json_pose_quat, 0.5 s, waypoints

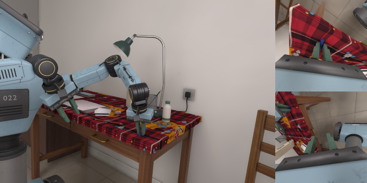R 359 145 114, -10 50 -86, 7 -86 -51, 36. L 460 433 15, -13 31 -94, -92 -39 -1, 12. Camera 981 -156 319, -68 72 -15, 71 70 7
{"right": {"position": [0.359, 0.145, 0.114], "rotation": [0.263, -0.963, -0.044, 0.038], "gripper": 0.036}, "left": {"position": [0.460, 0.433, 0.015], "rotation": [0.097, -0.823, 0.542, 0.141], "gripper": 0.012}}

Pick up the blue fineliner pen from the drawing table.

{"right": {"position": [0.358, 0.152, 0.113], "rotation": [0.273, -0.960, -0.044, 0.040]}, "left": {"position": [0.460, 0.432, 0.030], "rotation": [0.091, -0.825, 0.541, 0.140], "gripper": 0.000}}
